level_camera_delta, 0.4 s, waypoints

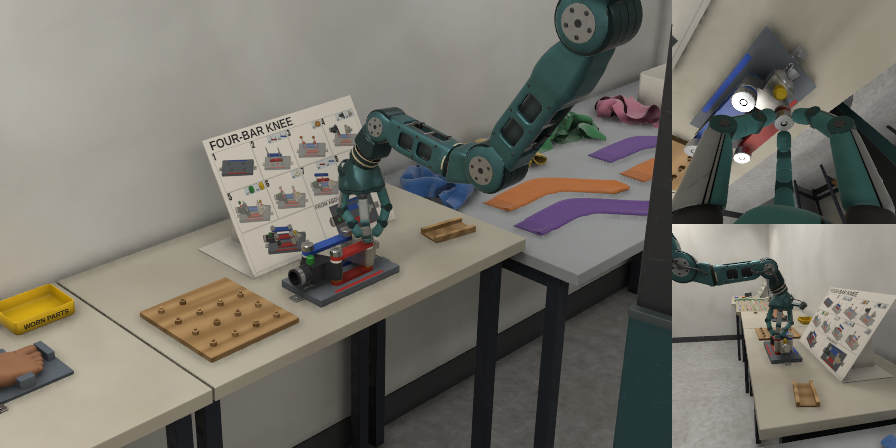R 56 952 1991, 10 99 -6, 85 -12 -51, 24, tips 0 -20 152, 18 10 153, -18 10 152. Base. Camera 1052, 0 42 91, 100 1 0

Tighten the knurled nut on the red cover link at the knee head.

R500499499499459500508t500496500i504502499m497502500 B500500500
